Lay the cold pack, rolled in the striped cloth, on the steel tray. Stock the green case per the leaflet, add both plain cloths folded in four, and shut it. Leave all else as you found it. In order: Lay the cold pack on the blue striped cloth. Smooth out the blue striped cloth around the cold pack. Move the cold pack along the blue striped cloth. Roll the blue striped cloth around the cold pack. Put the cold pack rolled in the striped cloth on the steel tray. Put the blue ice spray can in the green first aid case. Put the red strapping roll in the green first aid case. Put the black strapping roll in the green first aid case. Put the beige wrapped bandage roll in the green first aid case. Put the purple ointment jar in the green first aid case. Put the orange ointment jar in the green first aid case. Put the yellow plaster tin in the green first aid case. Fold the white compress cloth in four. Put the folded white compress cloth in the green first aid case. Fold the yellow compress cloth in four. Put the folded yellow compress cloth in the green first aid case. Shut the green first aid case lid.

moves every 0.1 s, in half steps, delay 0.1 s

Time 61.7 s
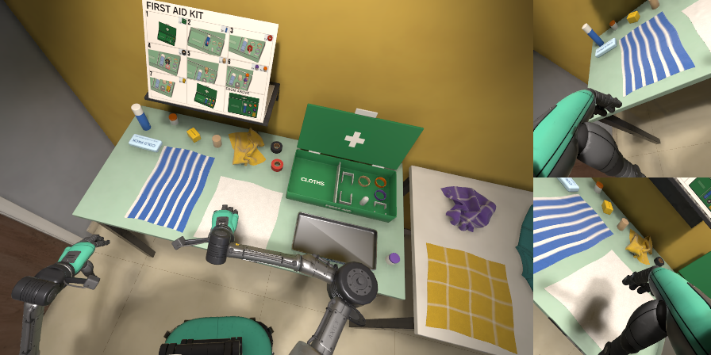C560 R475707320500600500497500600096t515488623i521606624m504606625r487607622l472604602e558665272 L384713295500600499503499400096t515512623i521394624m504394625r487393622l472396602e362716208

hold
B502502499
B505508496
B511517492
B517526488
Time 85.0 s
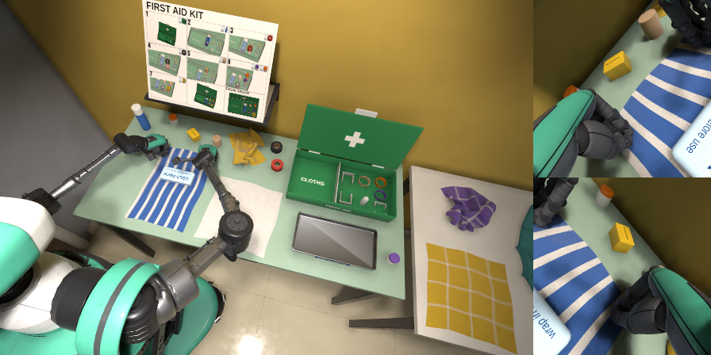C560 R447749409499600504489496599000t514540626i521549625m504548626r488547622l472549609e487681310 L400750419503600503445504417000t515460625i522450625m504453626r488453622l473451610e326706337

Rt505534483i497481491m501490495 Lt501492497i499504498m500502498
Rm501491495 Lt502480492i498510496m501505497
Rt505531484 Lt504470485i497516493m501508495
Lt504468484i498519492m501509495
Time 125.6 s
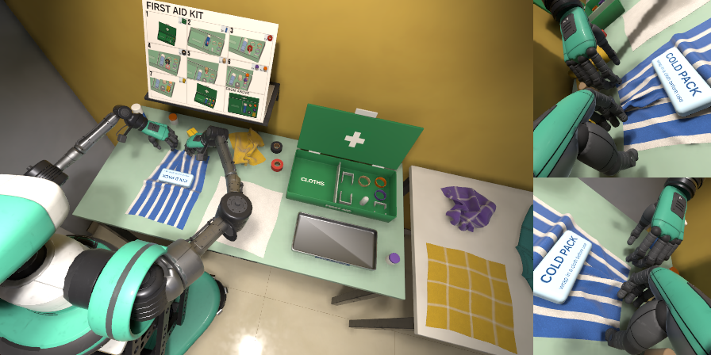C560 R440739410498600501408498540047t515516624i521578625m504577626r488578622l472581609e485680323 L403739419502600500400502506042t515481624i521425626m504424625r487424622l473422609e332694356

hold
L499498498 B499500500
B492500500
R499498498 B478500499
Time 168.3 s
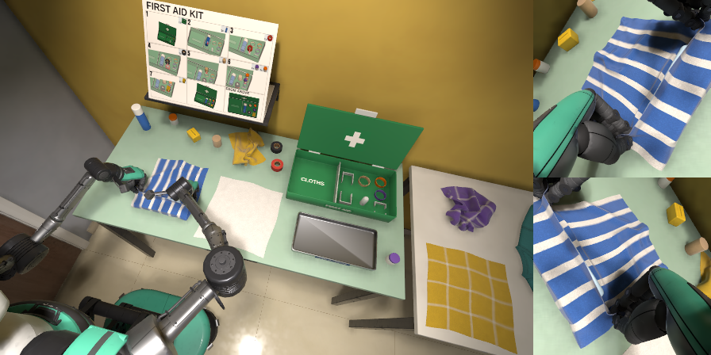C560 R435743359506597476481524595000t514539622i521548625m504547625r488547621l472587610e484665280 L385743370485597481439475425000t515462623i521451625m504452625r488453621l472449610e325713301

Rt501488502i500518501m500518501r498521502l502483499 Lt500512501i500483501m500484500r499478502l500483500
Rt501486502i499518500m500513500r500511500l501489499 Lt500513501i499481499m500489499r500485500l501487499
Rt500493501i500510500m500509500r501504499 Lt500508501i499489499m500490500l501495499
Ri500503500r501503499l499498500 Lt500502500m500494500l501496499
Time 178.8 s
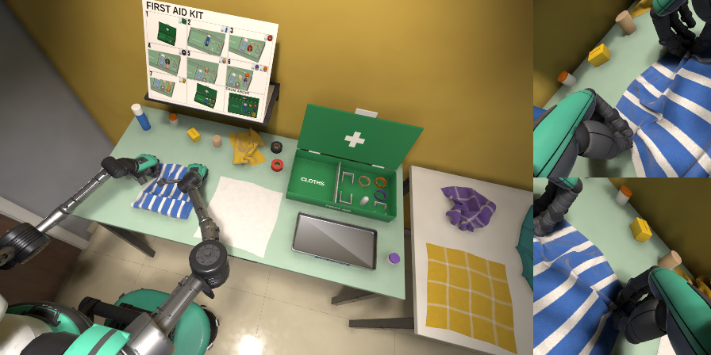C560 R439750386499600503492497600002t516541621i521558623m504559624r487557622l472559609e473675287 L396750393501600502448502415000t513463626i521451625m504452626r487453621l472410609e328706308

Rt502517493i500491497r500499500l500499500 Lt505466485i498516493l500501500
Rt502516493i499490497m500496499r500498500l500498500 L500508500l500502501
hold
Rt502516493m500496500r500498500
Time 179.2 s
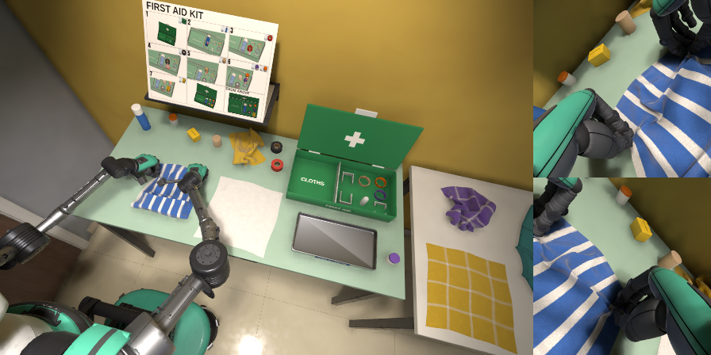C560 R439750386499600503492497600000t516544621i521557623m504556623r487556622l472558609e473675287 L396750392501600502448502415000t514462626i521453625m505452626r487453621l472411609e327707307

R502508499t502517492i500489496m500495499r500498500l500498500 Ll501500500
Ri500488496 Ll500499500
Rt502518492r500498500
Rt502518492m500496498l501499500
Ri499488496l501499500
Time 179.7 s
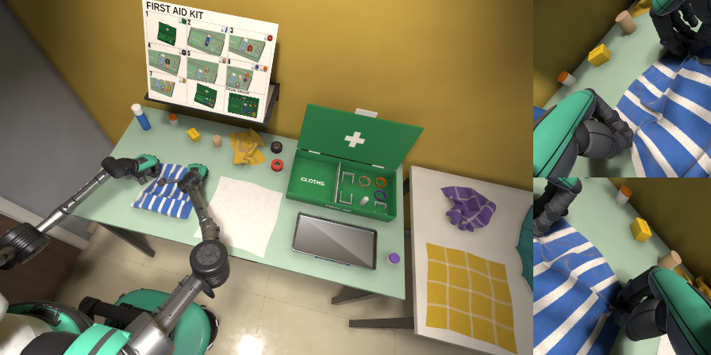C560 R439750386499600503493497600000t516544621i522557624m504554623r487553622l473555609e473675287 L396750392501600502448502415000t514462626i521453625m505452626r488453621l472412610e327707307

Rt502519491i499487495m501495498r500499500l500498500
hold
Rr500499500
Rm500495498
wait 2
R501506497 L498504501
R501502496500500500500i498487495 L497500499500500500500
R500494494502500499500 L497492497504500499500
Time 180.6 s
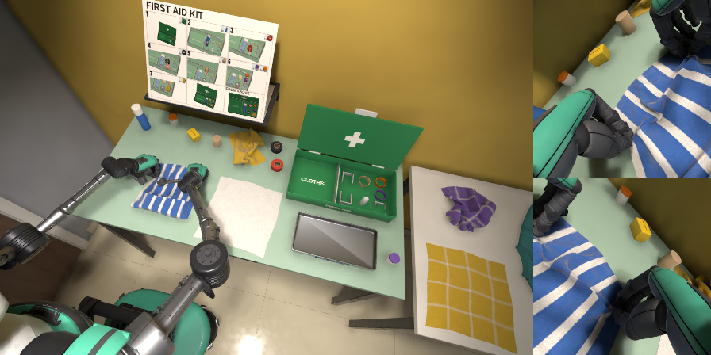C560 R439750386499600503492497600000t516544621i522557624m504553624r487552622l472554609e474675286 L396750392501600502448502415000t514462626i521453625m505452626r488453621l472412610e327707307

R499486492504500499500i498486495r500499500 L496484493505500496500
R497478490506500500500 L497478490505500496500
R497476490506500500500l500499500 L497478490505502496500
R499476492504500501500t503519491m501495498 L498478492506502498500
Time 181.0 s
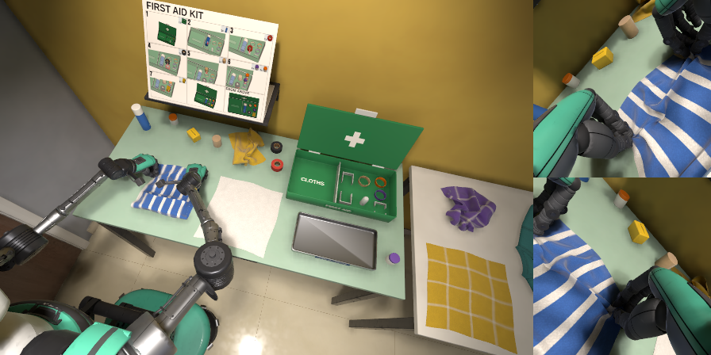C560 R438746385499600507493493600000t516544621i521556625m504553624r487551622l472554609e477674284 L395746391503600505448506415000t514462626i521453625m506452626r488453621l472412610e324708306

R499480492504500501500 L496482495504500499500
R498486494 L499486496503500497500
R499492496t503520491 L499490496
R499494498m500494498
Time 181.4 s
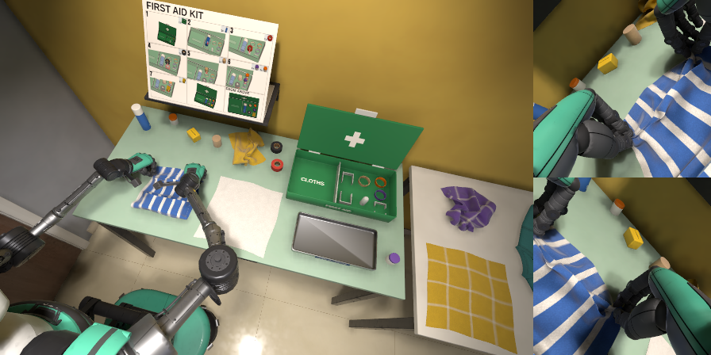C560 R438743383499600509492491599000t516545622i521556625m505554624r487551622l472553609e479673283 L395743390505600508448510415000t514462626i521453625m506452626r488453621l472412610e322709305

R499498498i499485494
Rr500499500l501499500
Rt503520490m500493497
Ri499484494
R500500500502500499500
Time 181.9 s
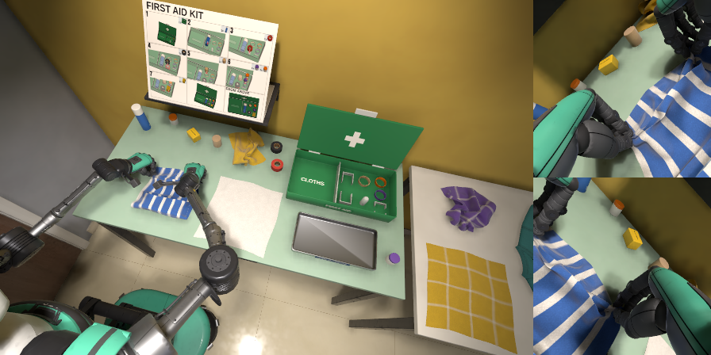C560 R438742383499600509492491599000t516545622i521557625m504553624r487550622l473552609e480672283 L395742390505600508448510415000t514462626i521453625m506452626r488453621l472412610e322709305

Rt503521490r500499500
Rl500499500
Rm501493497
R500502500498500501500i499484493 L501502502
R501506502t503522489 L501504502498500501500
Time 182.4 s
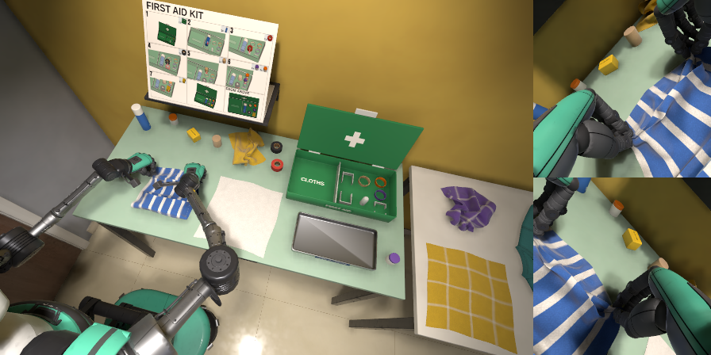C560 R438742383500600510492490599000t516545622i521556626m504553625r487549622l473551609e479673282 L395742390505600508448510415000t514462626i521453625m506452626r488453621l472412610e322709305

R500512506496500499500 L502510506497500503500
R501518510494500500500 L503518510495500504500
R502522512493500498500 L504522511495500504500
R502522512493500498500 L504524511493500504500
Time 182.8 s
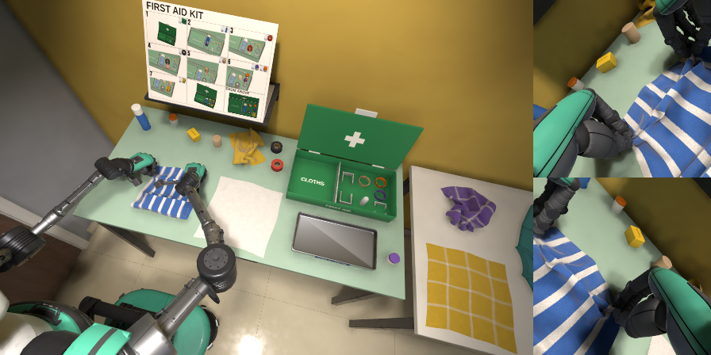C560 R438745385500600506492494600000t516545622i522556626m504553625r487549622l473551609e476674285 L395745392503600505447506415000t514462626i521453625m506452626r488453621l472412610e325708306

R501518510496500499500 L503518510495500504500
R500510506496500501500 L504512505
R499504503 L503504501498498501500
L500500500
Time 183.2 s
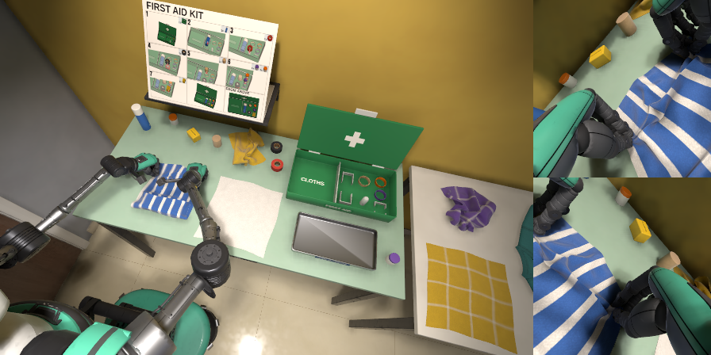C560 R439749386500600502492498600000t516545622i522556626m504553625r487549622l473551609e473675287 L396749393501600502447502415000t514462626i521453625m506452626r488453621l472412610e328706308

L498498501500500500500
hold
L500500500
Rt502520490i498485494m500494497r500501500l499501500 Lt505468486i498513494m499508495r500499501
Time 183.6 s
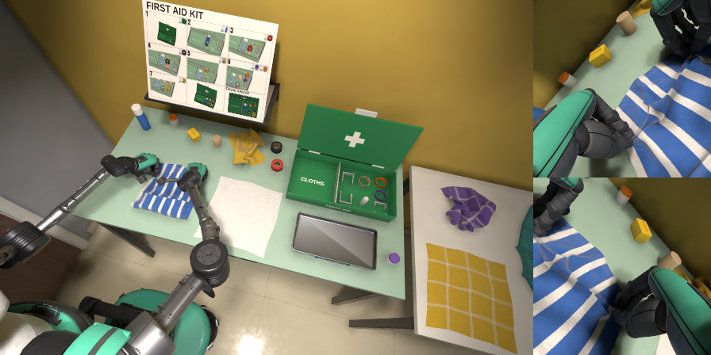C560 R439749386500600502492498600000t516545622i522556626m504553625r487549622l473551609e473675287 L396749393501600502448502415000t514462626i521453625m506452626r488453621l472412610e328706308

Rt500506497i499497498m500504500r499509501l497510502 Lt503484493i500500499m499496498r498489502l501502500
Rt499482502i499514500m500518501r500520502l498521502 Lt501510499i500478503m499477502r498473503l500502500
R501500502t499469503i500522500m500524501r499531501l501528500 Lt501526499i500468501m500473501r498468501l501505500
Rt499467502i500522500m500519500r501523499 Lt501531500i499471499m500474499r501480499l501503499
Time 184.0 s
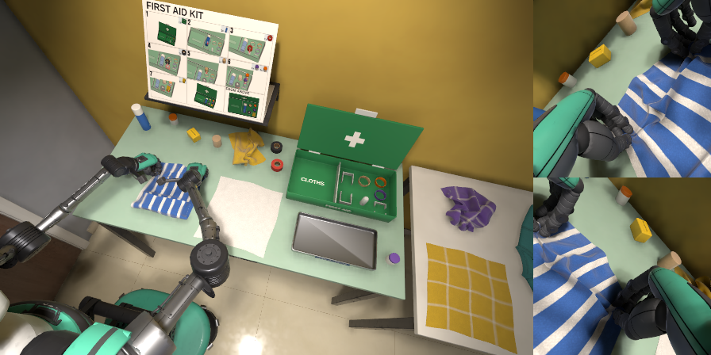C560 R439749387500600502492498600021t515531624i521567626m504568626r487568624l470570611e473675287 L396749393501600502448502415019t515468624i522435627m504433627r486430624l472418611e328706308

Rt500481500m500512500r501511498l502511498 Lt500519500i499484498m500486498r500490498l500499498
Rt500492499r501503498l501505499 Lt500506500i498495499m500494499r502496498l500498498
Rt500499500 Li499500500
hold
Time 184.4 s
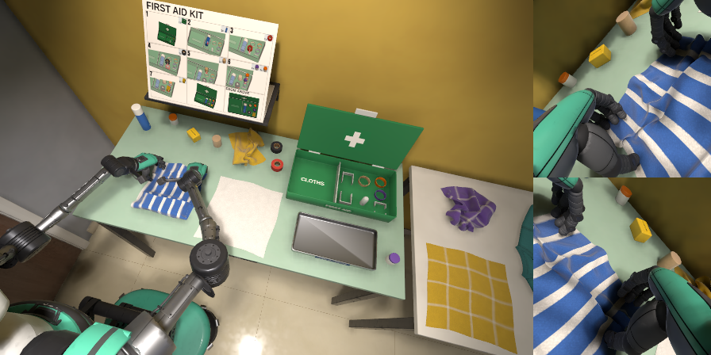C560 R439749387500600502492498600053t515512624i521580625m504580626r488580621l473582610e473675287 L396749393501600502448502415053t515487625i521419625m504419626r487420622l473417609e328706308

Rt500501500
hold
R501498502 L501498502
R501498504 L502498506
R499498504
R499498504 L501500504
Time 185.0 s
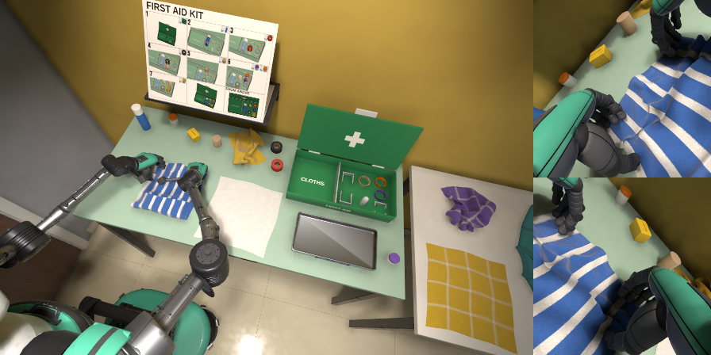C560 R439749387500600502492498600052t515513624i521580625m504580626r488581621l473583610e472675287 L396749394501600502448502415052t515487625i521420625m504419626r488419621l473417609e328705308

R499498504 L501500504
R501498504 L502498506
R501498504
R502500506 L503498503
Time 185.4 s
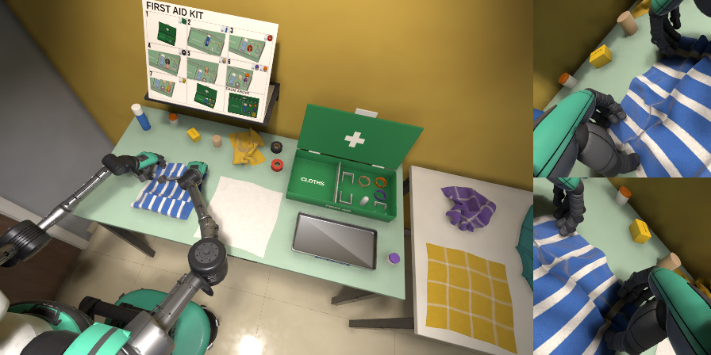C560 R439749388500600502492498600052t515513624i521580625m504580626r488581621l473583610e471675288 L396749395501600502448502415052t515487625i521420625m504419626r488419621l473417609e329705309

R502500506 L503498503
R501498504 L502498506
R499498504499500498500
R499498504 L501500504
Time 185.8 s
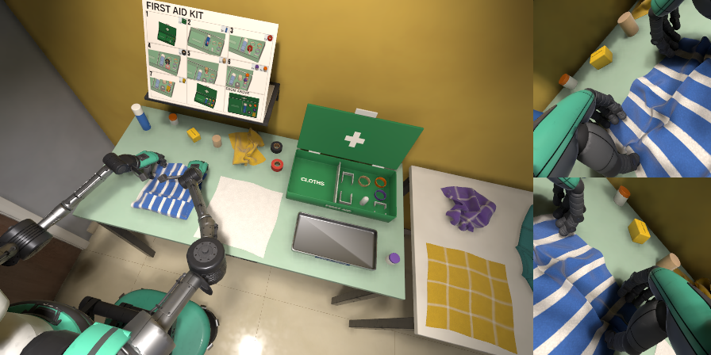C560 R439749389500600502492498600052t515513624i521580625m504580626r488581621l473583610e471675288 L397749396501600502448502415052t515487625i521420625m504419626r488419621l473417609e330704309

R499498504 L502500506
R501498504
R501498504 L501498502
L501498502
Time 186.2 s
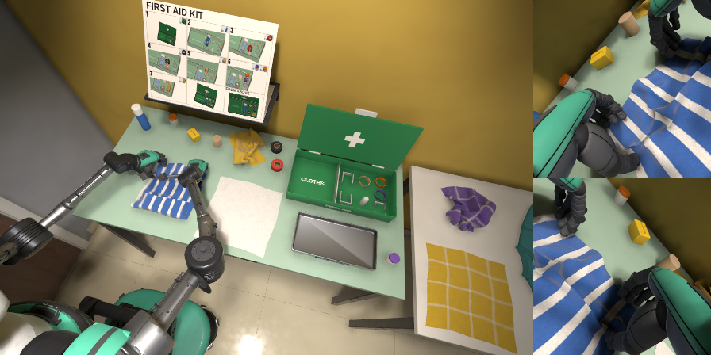C560 R439748390501600502492498600052t515513624i521580625m504580626r488581621l473583610e469675289 L397749397501600502448502415052t515487625i521420625m504419626r488419621l473417609e331703310

hold
hold
hold
R500500500 L500500500
R499504498498500501500 L500504500498500501500
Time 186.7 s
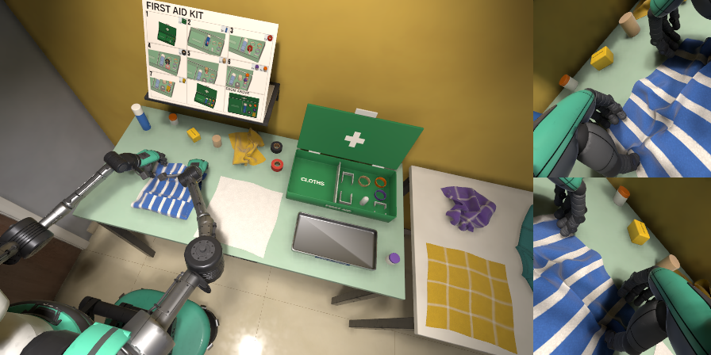C560 R439748390501600502492498600052t515513624i521580625m504580626r488581621l473583610e469675289 L397749397501600502448502415052t515487625i521420625m504419626r488419621l473417609e331703310

R499508498496500501500 L501510502497500503500
R499510498496500501500 L501510502495500504500
R501512497496500499500 L501510502
R501512496m500501500 L500510500
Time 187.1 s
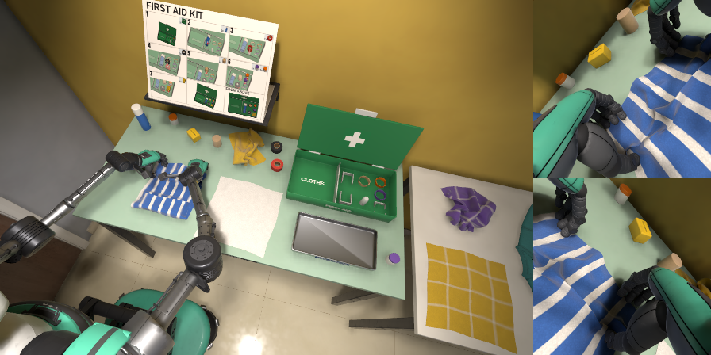C560 R439749390500600500492500600052t515513624i521580625m504580625r488581621l473583610e468676290 L397750398499600499448499415052t515487625i521420625m504420625r488419621l473417609e333702311

L500510500498500501500
hold
R501510497496500501500
Li501499500
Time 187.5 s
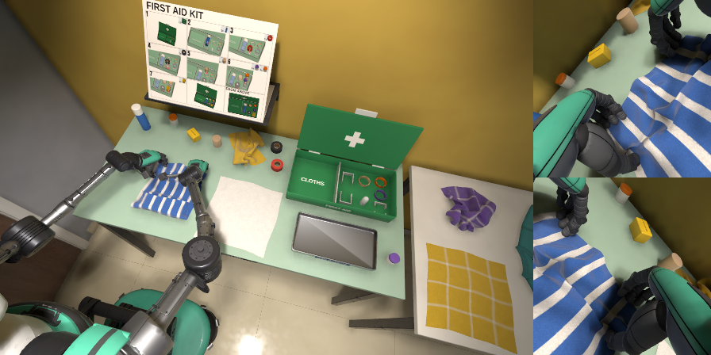C560 R439749390500600500492500600052t515513624i521581625m504581625r488581621l473583610e468676290 L397750398500600499448499415052t515487625i521420625m504420625r488419621l473417609e333702311

Ri500499501m500500501
Lt500499499m501499500
hold
Lm501498500
hold
Lt500500501m500499501
R501512497 Li500499501
R502512499t500504500i500495499m500496500r500496500l500498500 Lt500496501i500503501m499503501r500504500l500503500
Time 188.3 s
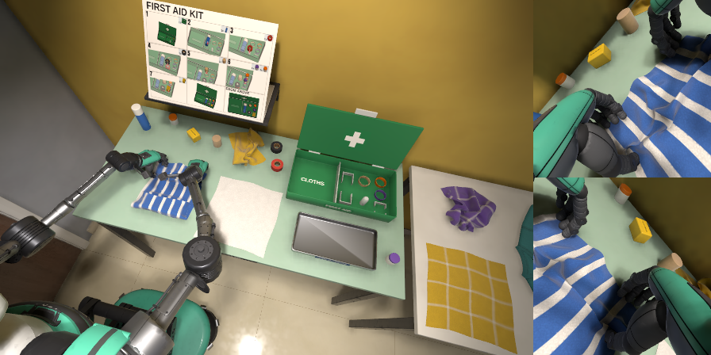C560 R439749390500600500492500600052t515513624i521580626m504580625r488581621l473583610e468676290 L397750398500600500448500415052t515486624i521420625m505420625r488419621l473417609e333702311

R501512502t500505500i500494499m500495500r500495500l500497500 L499510503t500495500i500505500m499505500r500505500l500504500
R501510504m500495500l500497500 L500510506i500505500l500504500
R502510506t500504500i500496500m500495500r500495500l500497500 L501510508t500495500i500506500m500505500r500505500l500504500
R502510506t500504500i500496500m500496500r500495500l500497500 L502510506i500505500m500505500r500505500l500504500
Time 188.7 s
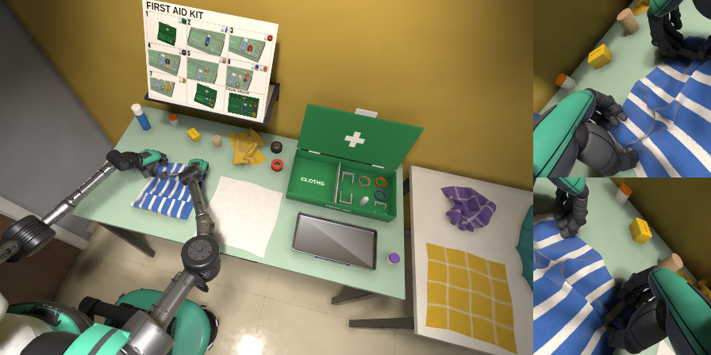C560 R439749391499600499492501600042t515518624i521574625m504575625r488575621l473579610e466676290 L398750399500600499448499415042t515482625i521425626m504425625r488425622l473422609e334701312

R504510505t500504500i500496500m500496500l500497500 L502510506t500496500i500505500m500505500r500505500l500504500
R504510507t500504500i500496501m500496501r500496500l500497500 L500510506t500495500i500506500m500505500r500505500l500504500
R504510507t500504500m500496501r500496500l500497500 L501510508t500495500m500505500r500505500l500504500
R504510507t500505500i500497501m500496501r500496500l500497500 L501510508t500495500i500505500m500505500r500505500l500504500
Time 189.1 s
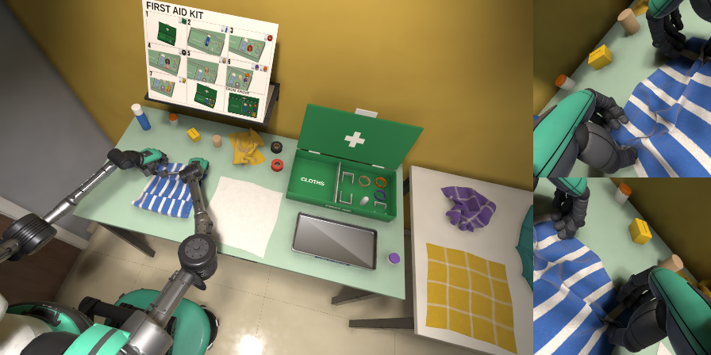C560 R439749393499600499492501600034t515520624i521569625m504570625r488570621l473576610e465676291 L398750400500600499448499415033t515478625i521430626m504430625r488430621l472426609e335700312

R504510507t500505500i500495500m500495500r500496500l500497500 L501510508t500494500i500505500m500505500r500505500l500505500
R502510508t500505500i500495500m500495500r500496500l500496500 L501510508t500494500i500505500m500505500r500505500l500505500
R502510508t500505500i500495500m500495500r500496500l500496500 L501510508t500493499i500505500m500505500r500505500l500505500
R504510507t500505500i500496500m500496500r500496500l500496500 L502510508t500493499i500505500m500505500r500505500l500505500
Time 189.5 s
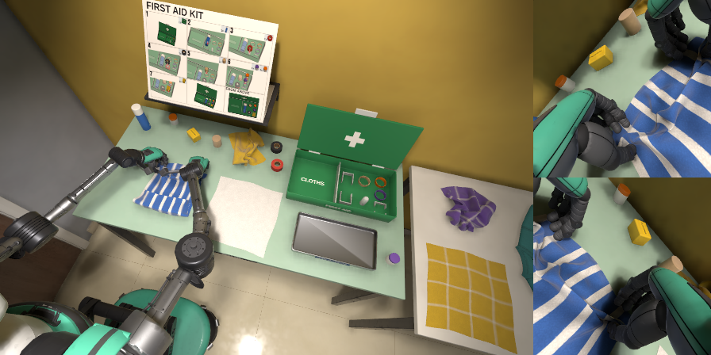C560 R439749394499600499492501600023t515525625i521563625m504563625r488565621l472572610e463677292 L399750401499600499448499415022t515474625i521436625m504437625r488437622l472432609e337698313

R505510509t500506500i500496500m500496500r500496500l500495500 L502510508t500493499i500505500m500505500r500505500l500506500
R502510508i500496500m500496500r500496500l500495500 L501510508i500505500m500505500r500505500l500506500
Rt499506499i500496500m500496500r500496500l500494500 Lt500496500i500504500m500505500r500505500l500506500
R503510501t499507499i500496500m500496500r500496500l500494500 L499510503t500496500i500504500m500505500r500505500l500506500
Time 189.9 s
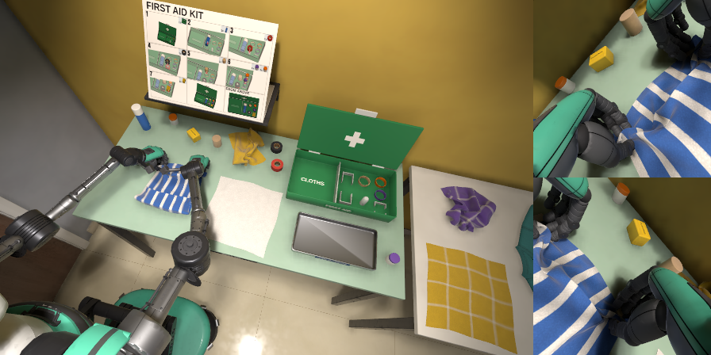C560 R440749395499600498492502600012t515530625i521557625m504557625r488560621l472565610e460677293 L399750403500600499448499415008t515467624i521444625m504444625r488444622l472440609e339696314

Ri500496500m500496500r500496500l500494500 Lt500496500i500504500m500505500r500505500l500506500
R503508501t500505500i500496500m500496500r500496500l500494500 Lt500495500i500504500m500505500r500505500l501506500
Rt500504500i500496500m500496500r500496500l500494500 Lt500494500i500504500m500505500r500505500l501506500
Rt500504500i500496500m500496500r500495500l500494500 Lt500494500i500504500m500505500r500505500l501506500
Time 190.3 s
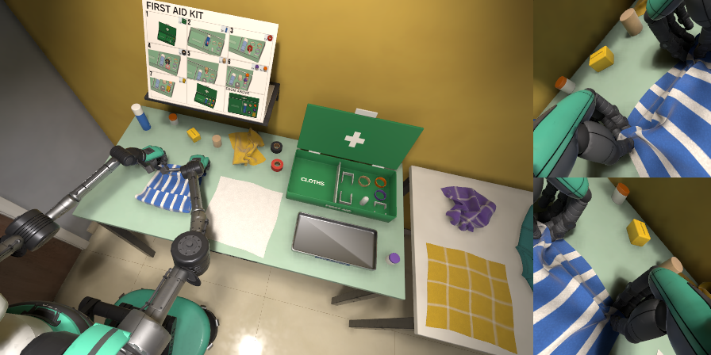C560 R440749396499600499492501600002t515535625i521552625m504553625r488555621l472557610e460677293 L399750403499600499448499415001t515465625i521448625m504449626r488450622l472447610e339696314

R502510499t500506500i500496500m500496501r500495500l501494499 Lt500493499i500505499
Rt500506500i500495499m500495500r500495500l501494499 Li499502499m500502499
Rt500505498i499497499m500499499r500495500 Lt501482494i499508497m501505498
Rt502518494i498490496m500495497l500497500 L498510501t503472488i498513494m501508496
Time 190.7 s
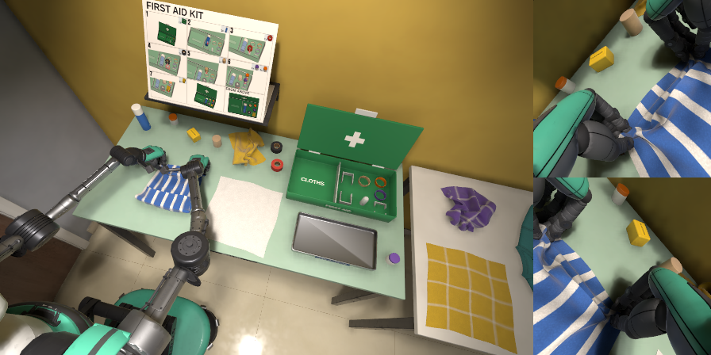C560 R440749396500600499492501600000t515536626i522550626m504550626r488549622l473550609e460677293 L399750403499600499448499415000t515463625i521449626m504451626r488453622l473452610e339696314

R502510499t503529488i498485493m501492496 Lt504468485i498517492m501509495
Rt504534486i498483492m501490496
hold
Li498517493
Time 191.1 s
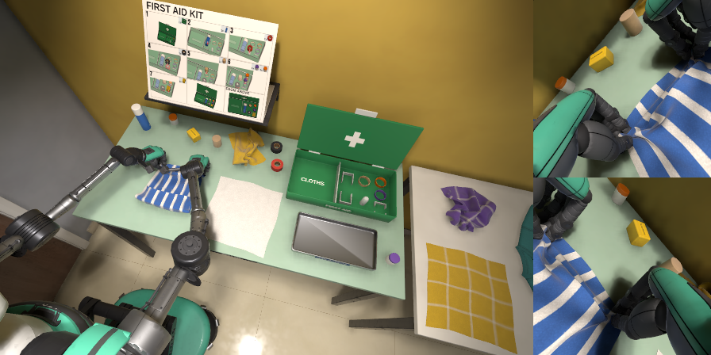C560 R440749396500600499492501600000t515538625i521550626m505550626r488547622l472549609e460677293 L400750403499600499448499415000t515462625i521449626m504451626r488453622l473452610e339696314

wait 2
Lt504468486
Rm500490495
hold
Lt504467485m501510495
Li496516492
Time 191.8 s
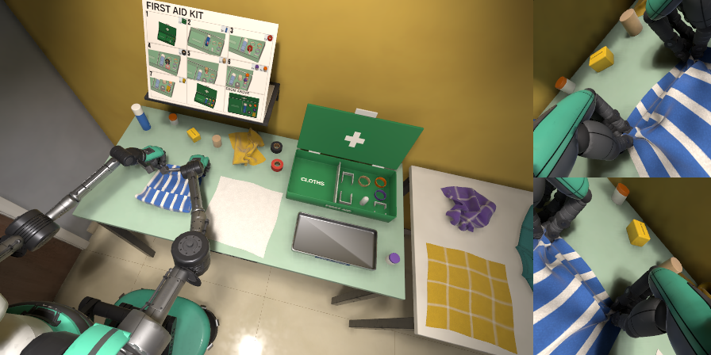C560 R440749396500600499492501600000t515538625i522550626m505549626r488547622l472549609e460677293 L399750403499600499448499415000t515462625i523451625m503452626r488453622l473452610e339696314

hold
Li496517492
hold
hold
R502506499502500499500 L498506501500500500500
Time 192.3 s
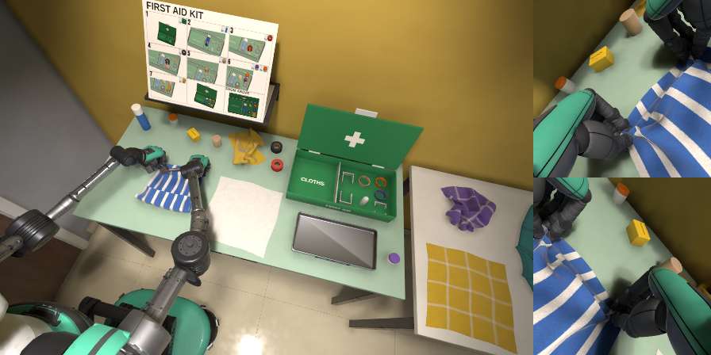C560 R440749396500600499492501600000t515538625i522550626m504549626r488547622l472549609e460677293 L399750403499600499448499415000t515460625i522449626m502453625r488453622l473452610e339696314

R503500495504500499500 L495498497504502499500
R505488490508498499500 L494486494507502496500
R505474484513496502500 L494472487510502492500
R503464478516496503500t503531485i496481491 L492462482514504491500
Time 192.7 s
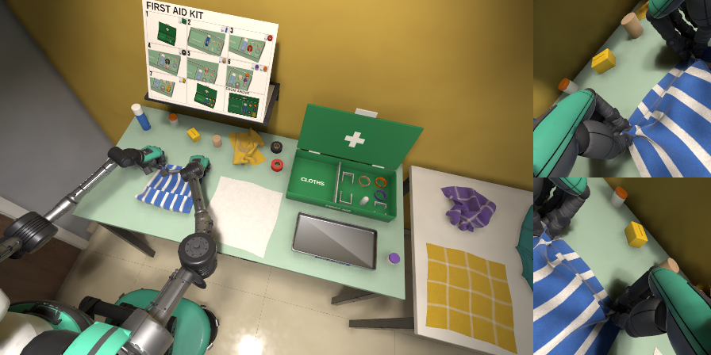C560 R440747394500600505491495599000t515539625i523550626m504549626r488547622l472549609e468676290 L399747402502600504447504416000t515460625i522448626m502453625r488453622l473452610e334701312

R500464475515496501500 L491462478514504491500
R496466474515498501500 L491466478514502491500
R496468474516500503500 L492468475514502491500
R495470472516500503500 L491470473514500491500
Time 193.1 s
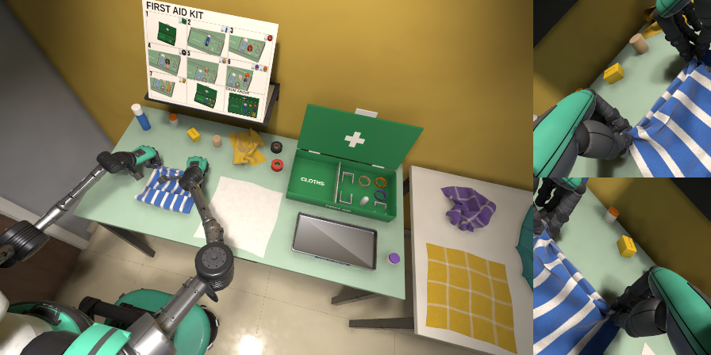C560 R440739389498599517489483598000t515539625i523550626m504549626r488547622l472549609e479674283 L397739397509599515445517418000t515460625i522448626m502453625r488453622l473452610e325707307

R494470468517500501500 L491470471513500489500
R491472467517500501500 L490472470513500489500
R491474467516500503500 L489474466512500492500
R493482465516500503500e529506465 L491480465512500492500
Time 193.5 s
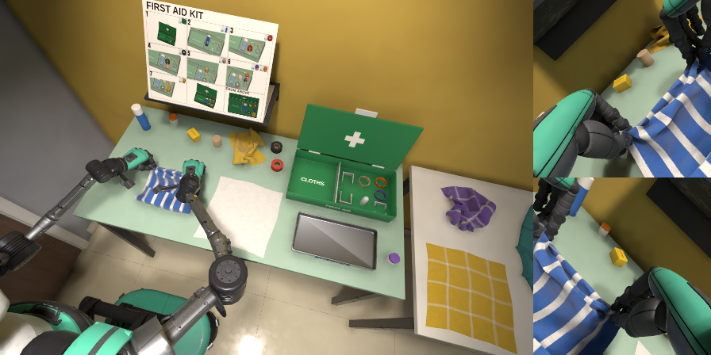C560 R438733383497596529490471595000t515539625i523550626m504549626r488547622l472549609e486675275 L396733391516596524447529420000t515460625i522448626m502453625r488453622l473452610e318712301

R493486465516500503500e526510464 L491486465514500491500
R489490461515498501500 L490490463514500491500
R489490461517498501500 L488490462514500491500
R489492459518500503500 L487492460513500489500
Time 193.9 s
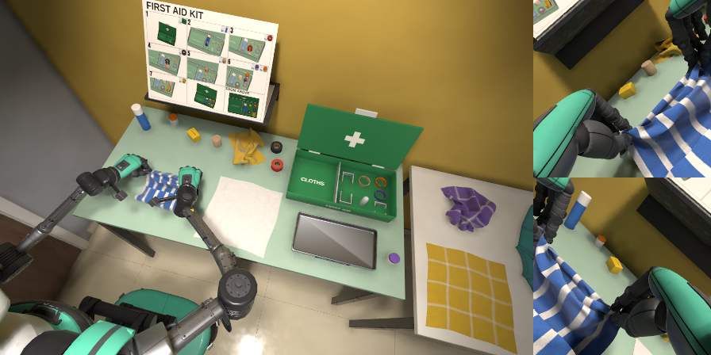C560 R436730376496591541489459591000t515539625i523550626m504549626r488547622l472549609e491679267 L394730384522591534450541424000t515460625i522448626m502453625r488453622l473452610e311717292

R490494457518500503500 L486494458513502489500
R490496457518500503500 L488496458514502491500
R489498459516500503500 L487498460514500491500
R489502459515500501500 L489504459514500491500
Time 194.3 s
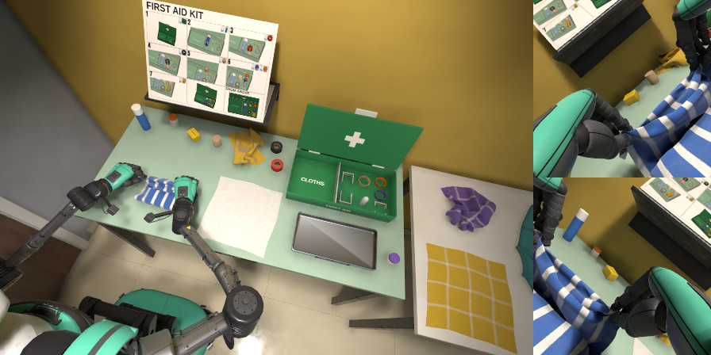C560 R434728367494585552491448585000t515539625i523550626m504549626r488547622l472549609e494684258 L391728375529585543453552429000t515460625i522448626m502453625r488453622l473452610e305721282

R491506459517500501500 L491508459514500491500
R491512461518500503500e504522461 L489510459514500491500
R493516460516500503500e501520464 L489514459514500491500
R491518461516500503500e499522465 L489520461514500491500
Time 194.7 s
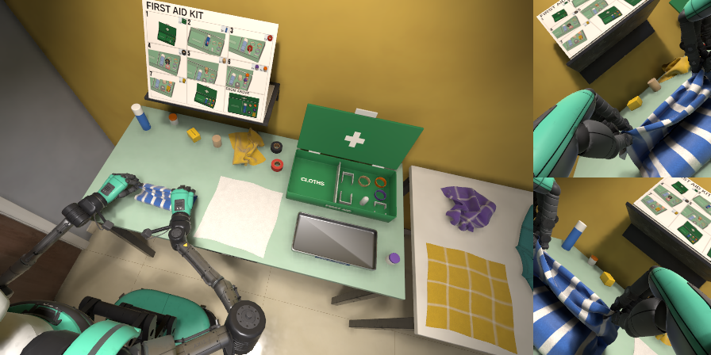C560 R432730359493578562491438578000t515539625i523550626m504549626r488547622l472549609e495689249 L389730367534578552456562435000t515459625i522448626m502453625r488453622l473452610e302724268

R492522463517500501500e497526465 L490522463513500489500
R491524465515500501500e494524470 L491524465512500492500
R491524467515500501500 L491524467512500492500
R494524468513500502500 L494526468510500492500
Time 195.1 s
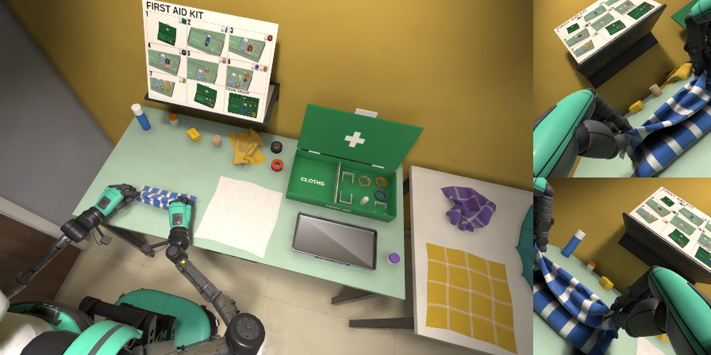C560 R430734352492571569492430571000t515539625i523550626m504549626r488547622l472549609e494692244 L387734360539572558460570441000t515459625i522448626m502453625r488453622l473452610e302725258

R494528470511500503500 L493528471510500492500
R493532473511500501500 L493530473511500494500
R494534475511500501500 L494534475509500495500
R496528480509500501500 L496528480507500496500
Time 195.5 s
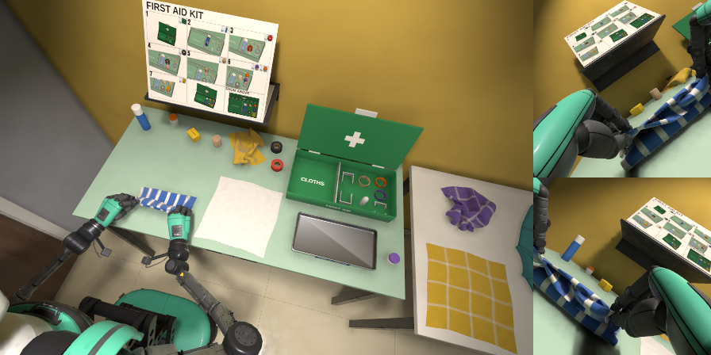C560 R429741345492564576493423564000t515539625i523550626m504549626r488547622l472549609e492698238 L386741353543564564464577447000t515459625i522448626m502453625r488453622l473452610e306725244

R496518487506500500500 L496520487505500496500
R498508494 L498510494
hold
R500500500
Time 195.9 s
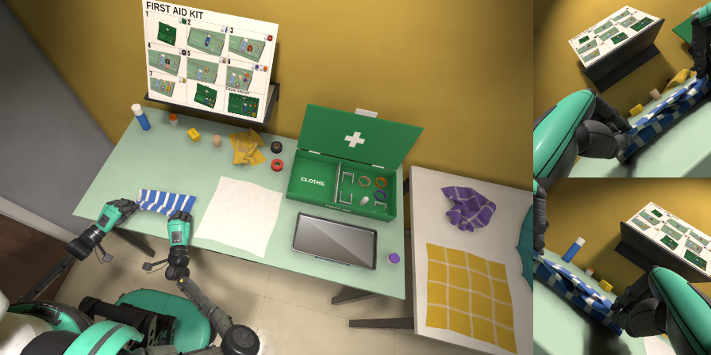C560 R428743344491562578493422562000t515539625i523550626m504549626r488547622l472549609e491699237 L385743352544562565466579449000t515459625i522448626m502453625r488453622l473452610e307725240

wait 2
R500500500 L499500498498500501500
R499502498498500501500 L499502496
R498508494494500502500 L498506494495500504500
R499510492492500501500 L496510493493498504500
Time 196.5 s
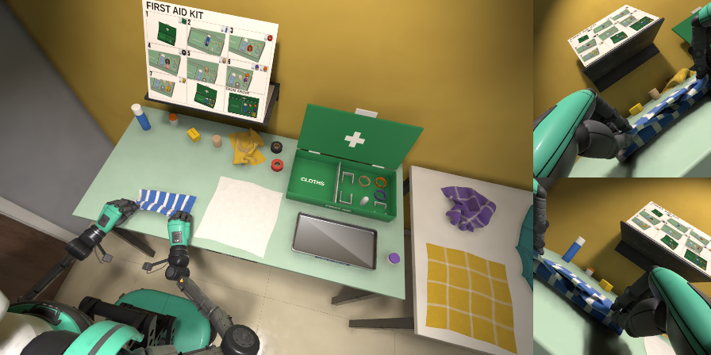C560 R428743344491563578493422562000t515539625i523550626m504549626r488547622l472549609e491699237 L385744351543563565465578448000t515459625i522448626m502453625r488453622l473452610e307725240

R500510494492500501500 L496508493493500504500
R501506496496500499500 L496506495495500504500
R501502497497500499500
hold
